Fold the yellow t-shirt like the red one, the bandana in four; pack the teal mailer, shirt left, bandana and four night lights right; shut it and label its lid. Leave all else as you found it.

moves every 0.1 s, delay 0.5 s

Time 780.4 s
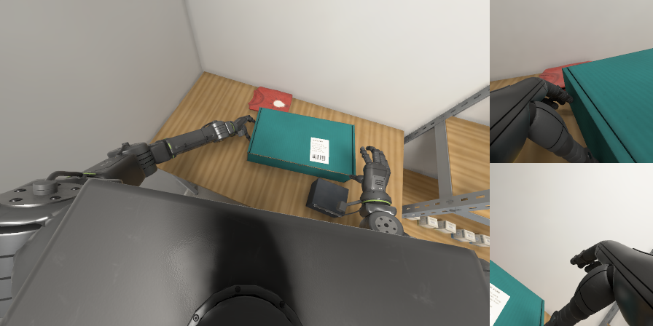C565 R591618305516567573515425565081t513489603i518586605m503590605r489590602l476588586e604586189 L510660366560580502480517403080t513510603i518418606m504410605r490410602l476412586e425602298

L525499494500502500500i501499500
L525499494
L525499494500502500500t501501500
L525499494i500501500
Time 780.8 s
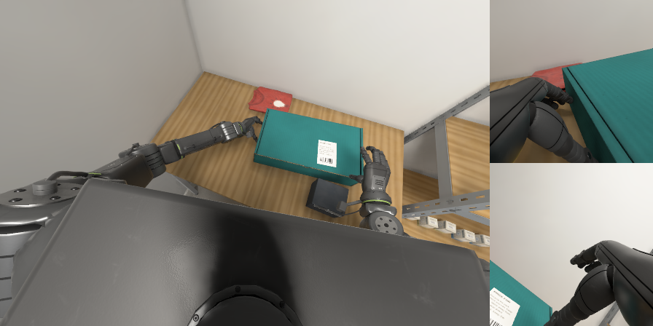C565 R591618305516567573515425565081t513489603i518586605m503590605r489590602l476588586e604586189 L518660365560580501478517404080t512510603i517418606m504410605r490410602l476412586e431604299

L525499494501502500500i500502500
L525499494
L525499494500502500500i500503501
L525499494
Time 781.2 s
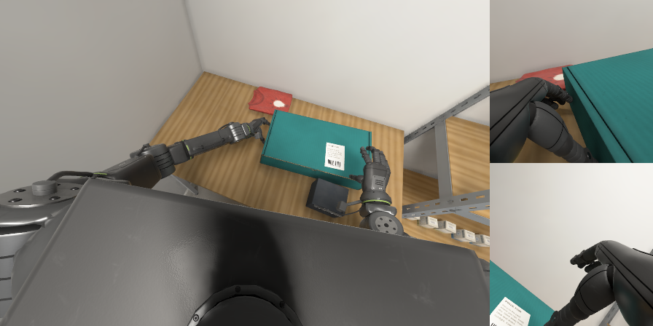C565 R591618305516567573515425565081t513489603i518586605m503590605r489590602l476588586e604586189 L526660363560580499476517404080t512510603i518417606m504410605r490410602l476412586e437605299

L525499495500502500500
L525499494i501501500
L525499494500502500500i501500500
L523499494i501499499e521496503
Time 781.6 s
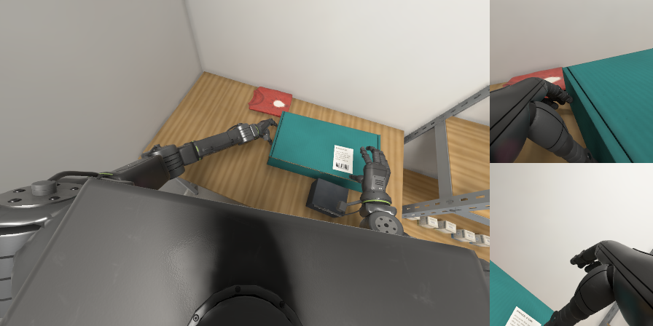C565 R591618305516567573515425565081t513489603i518586605m503590605r489590602l476588586e604586189 L534660361560580499475517405080t512511603i517418606m504410605r490410602l476412586e444606299

L521499495500502500500t502499500
L518499496
L515499496
L510499497i500499500
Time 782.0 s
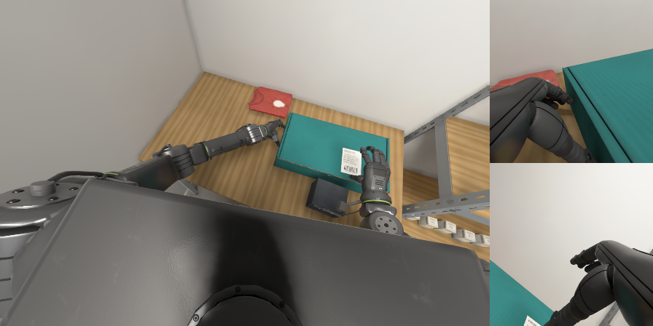C565 R591618305516567573515425565081t513489603i518586605m503590605r489590602l476588586e604586189 L543660360559580497473517405080t512511603i517420606m504410605r490410602l476412586e451606299

L506499497t502499501i500498500
Li500496500
Li500495499
L500499499i500496499
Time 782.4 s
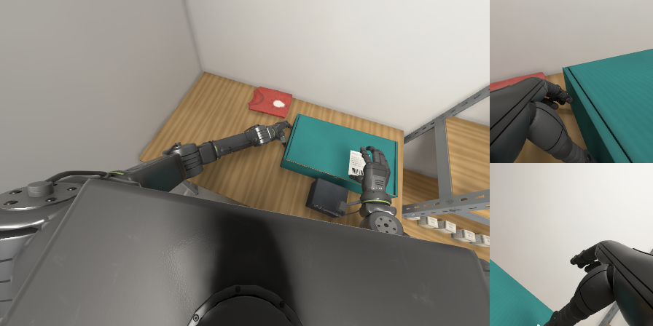C565 R591618305516567573515425565081t513489603i518586605m503590605r489590602l476588586e604586189 L551660358559580496471517406080t512511603i518418605m504410605r490410602l476412586e458605300

Li500497499
Lt503500500
hold
hold
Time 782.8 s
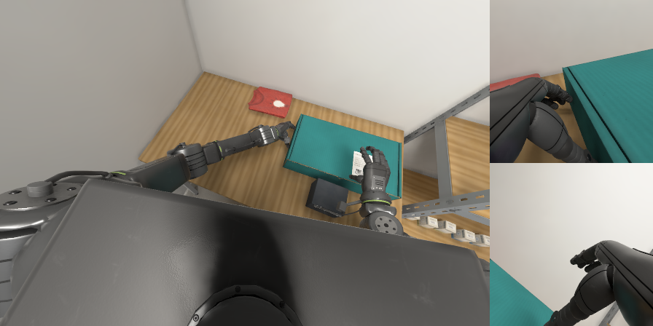C565 R591618305516567573515425565081t513489603i518586605m503590605r489590602l476588586e604586189 L554660357559580496470517406080t512510603i518416605m504410605r490410602l476412586e460605300

hold
hold
hold
Lt503500500
hold
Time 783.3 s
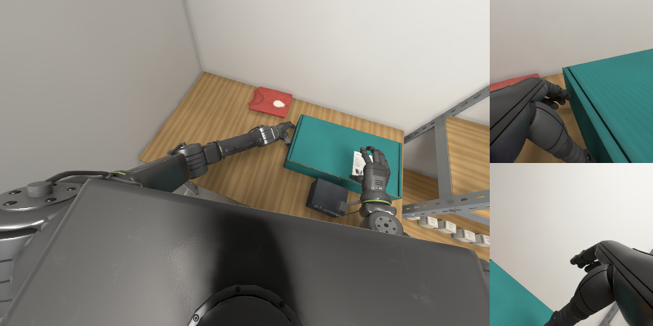C565 R591618305516567573515425565081t513489603i518586605m503590605r489590602l476588586e604586189 L554660357559580496470517406080t512510603i518411604m504410605r490410602l476412586e461605300

Lt504499500
hold
Lt504498500
hold
Lt504498500
Lt503497501
Lt504497501
Lt503497501
Lt502497501
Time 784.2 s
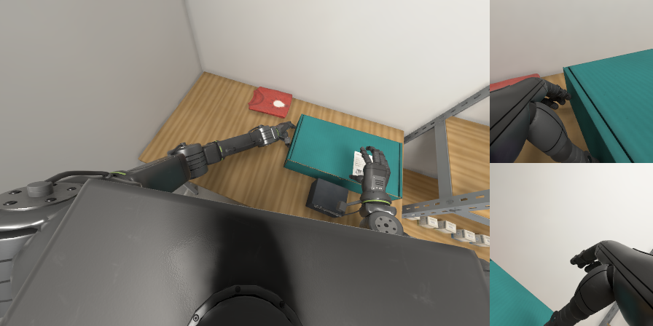C565 R591618305516567573515425565081t513489603i518586605m503590605r489590602l476588586e604586189 L554660357559580496470517406080t514509603i518411604m504410605r490410602l476412586e461605300

hold
Lt501498500
hold
Lt500498500
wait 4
R499499499 L497498500
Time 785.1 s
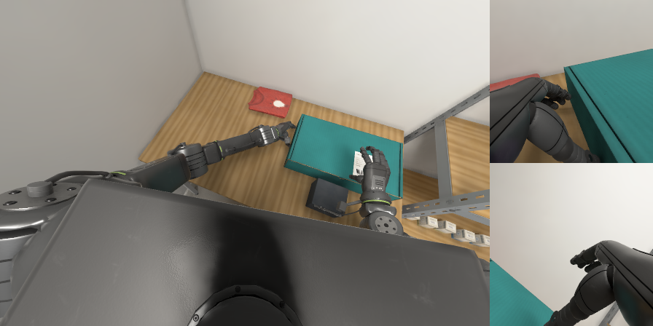C565 R591618305516567573515425565081t513489603i518586605m503590605r489590602l476588586e604586189 L554660357559580496470517406080t514506603i518411604m504410605r490410602l476412586e460605300

R499498499 L493496500
R499497499 L487492501t499502501
R499496499501500499500 L481488502t499503500
R499495499502500499500 L474482503501501500500t499504500
R499494500503500499500 L470478502502501501500t499503499
R500493500 L466474501504501502500
R500493500503500500500 L465472499505501503500
R500492499503500500500 L464470497505501503500
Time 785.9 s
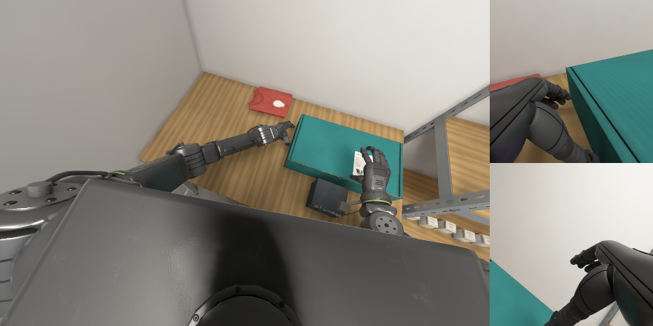C565 R591618305516567573515425565081t513489603i518586605m503590605r489590602l476588586e604585189 L552659358559580496470517406080t514506604i518411604m504410605r490410602l476412586e458605300

R500492499503500499500 L463469495505501503500e457490502
R500492499503500499500 L463469493506501504500e458488501
R500493500503500499500 L463469492506501504500e459486500
R500493500503500499500 L464468490506501504500e460486498
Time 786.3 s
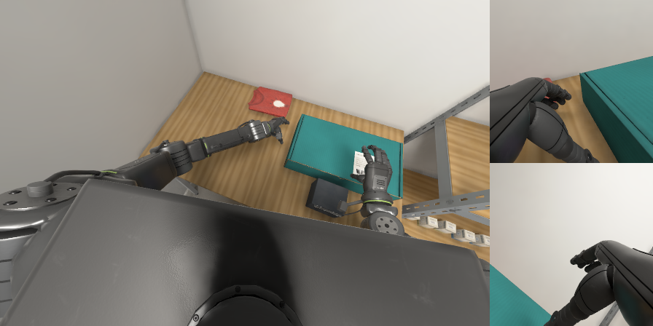C565 R591616305517565574514424563081t513489603i518586605m503590605r489590602l476588586e603586189 L543652359558581497470518406080t513510603i518411604m504410605r490410602l476412586e447604302

R500493500503500499500 L464468489506501504500e461485497
R500492500 L465467486506501504500
R500492499503500500500 L465467485505501504500
R500493499 L467467483505501504500
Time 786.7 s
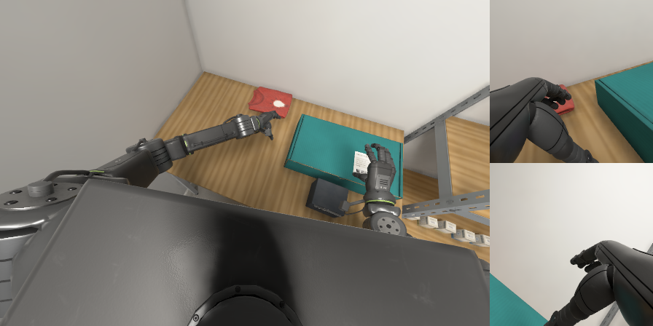C565 R592614305517562576513422561081t513489603i518586605m503590605r489590602l476588586e603586188 L531642358555584502468523408080t512511603i518411604m504410605r490410602l476412586e433602302

R500493499503500499500 L469468483505501504500
R500494500 L474472483505501503500
R500495500502500499500 L479477485504501503500
L485483489
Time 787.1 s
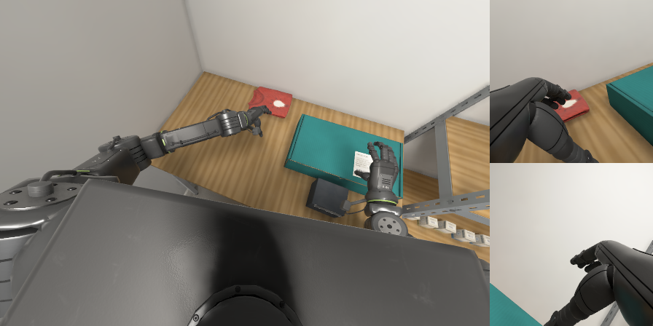C565 R592611306518560578513420558081t513489603i518586605m503590605r489590602l476588586e602586188 L519632355551586508466528410080t512511603i518411604m504410605r490410602l476412586e420597300

R500498499 L490489493
R500498499 L495494496
L497497497501500500500
hold
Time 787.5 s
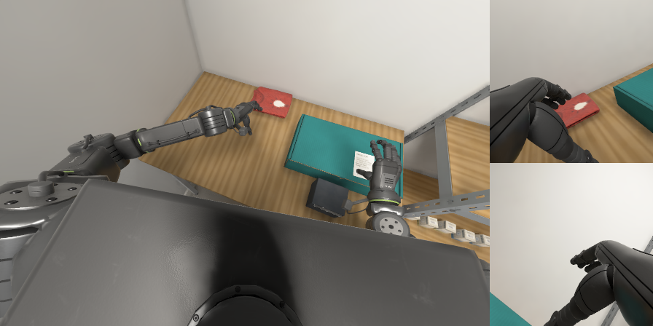C565 R592609306518557580512418556081t513489603i518586605m503590605r489590602l476588586e602586187 L509621349547587513464532412080t512511603i518411604m504410605r490410602l476412586e409592298

hold
L500499499500500500500
hold
hold
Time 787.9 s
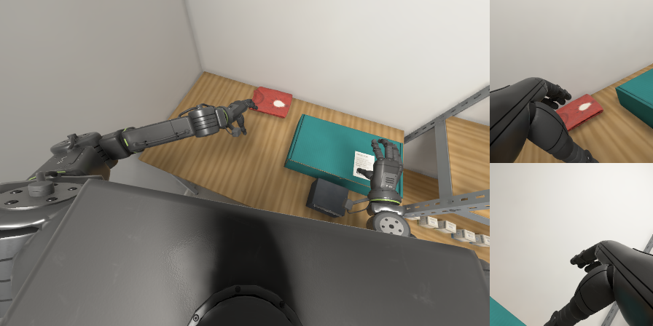C565 R592608306518556581512417555081t513489603i518586605m503590605r489590602l476588586e602586187 L505617347545588514463533413080t512511603i518411604m504410605r490410602l476412586e404589297

hold
hold
hold
hold
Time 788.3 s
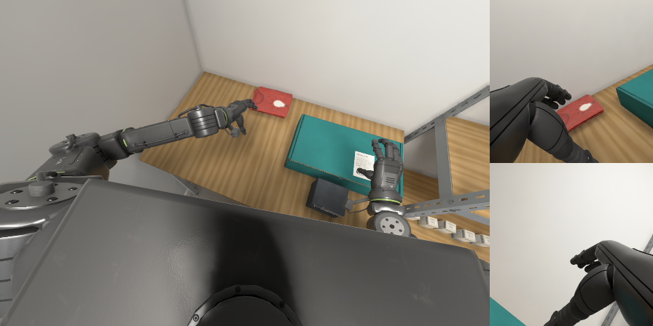C565 R592608306518556581512417555081t513489603i518586605m503590605r489590602l476588586e602586187 L505617346545588515463534413080t512511603i518411604m504410605r490410602l476412586e404589296

hold
hold
hold
hold
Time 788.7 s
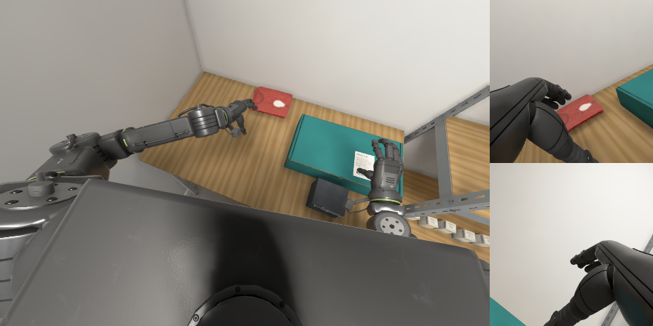C565 R592608306518556581512417555081t513489603i518586605m503590605r489590602l476588586e602586187 L505617346545588515463534413080t512511603i518411604m504410605r490410602l476412586e404589296

hold
hold
hold
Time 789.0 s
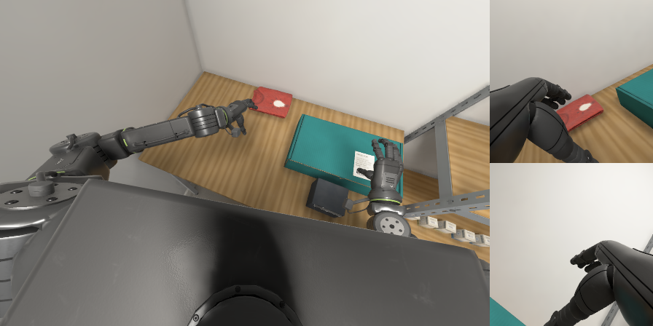C565 R592608306518556581512417555081t513489603i518586605m503590605r489590602l476588586e602586187 L505617346545588515463534413080t512511603i518411604m504410605r490410602l476412586e404589296

hold
hold
hold
hold
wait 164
done
